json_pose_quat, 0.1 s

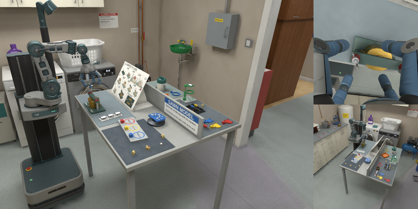R 222 389 1058, 7 15 -99, 86 -52 -2, 90, tips 0 -55 158, 53 0 158, 0 53 158, -54 0 158. Base. Camera 1819 -76 1667, -75 50 -44, 54 84 3
{"arm": {"position": [0.222, 0.389, 1.058], "rotation": [0.050, -0.868, -0.490, -0.067], "gripper": 0.090, "thumb": [0.000, -0.055, 0.158], "index": [0.053, 0.000, 0.158], "middle": [0.000, 0.053, 0.158], "ring": [-0.054, 0.000, 0.158]}, "base": [0.000, 0.000, 0.000]}

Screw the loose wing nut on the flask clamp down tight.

{"arm": {"position": [0.251, 0.419, 1.082], "rotation": [0.119, -0.826, -0.518, -0.189], "gripper": 0.100, "thumb": [0.000, -0.059, 0.157], "index": [0.060, 0.000, 0.157], "middle": [0.000, 0.059, 0.157], "ring": [-0.060, 0.000, 0.157]}}
